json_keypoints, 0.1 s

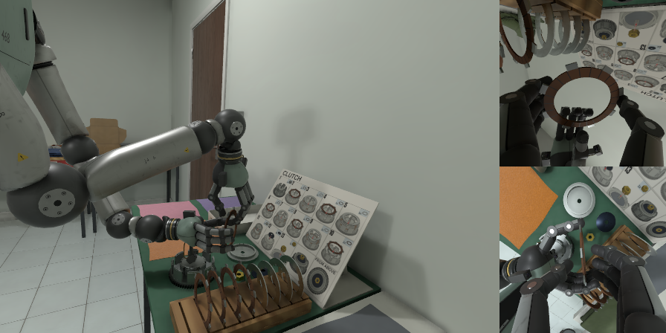R 561 -74 204, 12 12 -99, 71 -70 0, 29, tips 0 -24 145, 23 21 147, 0 22 147, -23 22 147. L 566 -75 152, 83 -55 9, 55 83 -1, 96, tips 0 62 145, 23 -53 147, 0 -51 147, -23 -56 146. Base. Camera 296 -658 458, 46 86 -19, 89 -46 7
{"right": {"points": [546.6, -88.4, 322.3, 543.8, -56.8, 204.1, 578.4, -90.8, 204.1], "thumb": [0.0, -24.0, 145.0], "index": [23.0, 21.4, 146.7], "middle": [0.0, 22.3, 146.8], "ring": [-23.0, 21.8, 146.5]}, "left": {"points": [466.7, -8.8, 140.5, 598.4, -26.7, 151.0, 534.1, -123.2, 152.6], "thumb": [0.0, 62.2, 144.7], "index": [23.0, -53.4, 146.5], "middle": [0.0, -51.4, 146.6], "ring": [-23.0, -55.7, 146.4]}, "base": [0.0, 0.0, 0.000]}

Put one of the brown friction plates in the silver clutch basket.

{"right": {"points": [544.7, -89.9, 331.4, 541.8, -58.5, 213.1, 576.4, -92.4, 213.2], "thumb": [0.0, -24.7, 144.5], "index": [23.0, 21.0, 146.9], "middle": [0.0, 22.2, 146.9], "ring": [-23.0, 21.8, 145.9]}, "left": {"points": [467.4, -6.1, 150.2, 594.4, -32.6, 162.1, 536.6, -115.9, 161.6], "thumb": [0.0, 56.3, 145.7], "index": [23.0, -52.2, 146.8], "middle": [0.0, -50.9, 146.7], "ring": [-23.0, -51.5, 146.5]}}
